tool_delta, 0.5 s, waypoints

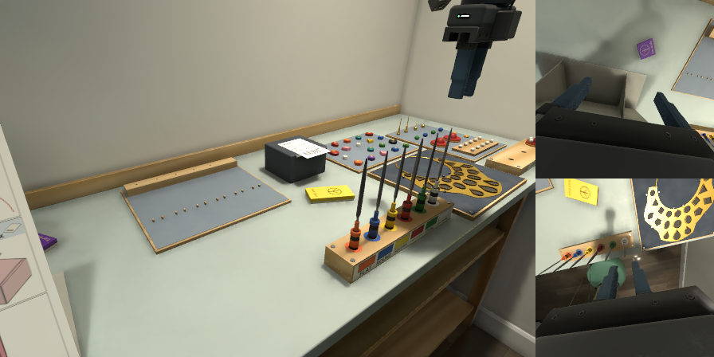R 320 97 520, 0 100 0, 81 0 58, 26. L -426 111 336, 0 100 0, 81 0 58, 110. Base. Camera 349, 0 45 90, 100 1 0

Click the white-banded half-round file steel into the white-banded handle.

done
